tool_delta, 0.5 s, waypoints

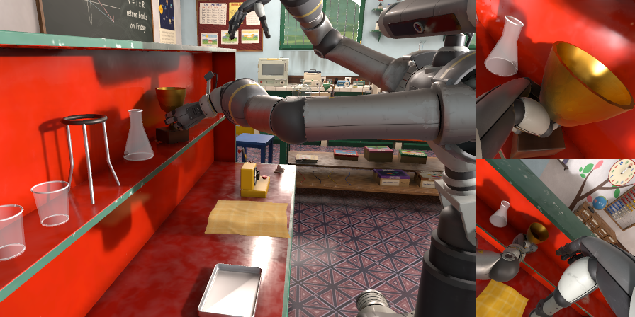R 32 -52 1030, 0 100 0, -99 0 17, 81, tips 13 -10 103, 18 89 104, 3 90 105, -11 90 102, -24 88 86. L -197 181 1024, -64 37 67, 65 -19 74, 0, tips 12 -38 102, 19 -43 104, 6 -44 104, -8 -36 47, -19 -35 43. Camera 1291, 0 28 96, 100 0 0

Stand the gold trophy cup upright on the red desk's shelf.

R500499499 L496499504500500500500t500496499i500502499m499502499r500501500l500501501
